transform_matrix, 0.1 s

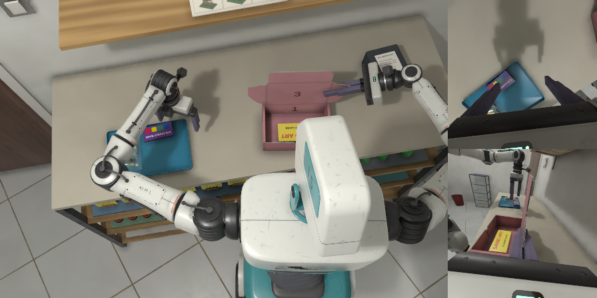R 525 -111 994, 0 94 -34, 100 0 0, 2. L 444 391 946, -1 0 -100, -31 -95 0, 123. Base. Camera -185 132 2240, 38 7 -92, 2 -100 -7
right matrix: -0.005 1.000 -0.003 0.525 0.341 0.004 0.940 -0.111 0.940 0.004 -0.341 0.994; gripper: 0.002
left matrix: 0.951 -0.310 -0.005 0.444 -0.310 -0.951 0.004 0.391 -0.006 -0.002 -1.000 0.946; gripper: 0.123
base: 0.000 0.000 0.000

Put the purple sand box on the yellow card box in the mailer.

right matrix: -0.005 1.000 -0.004 0.526 0.340 0.005 0.940 -0.112 0.940 0.004 -0.341 0.994; gripper: 0.000
left matrix: 0.997 -0.079 -0.006 0.446 -0.079 -0.997 0.003 0.430 -0.006 -0.002 -1.000 0.943
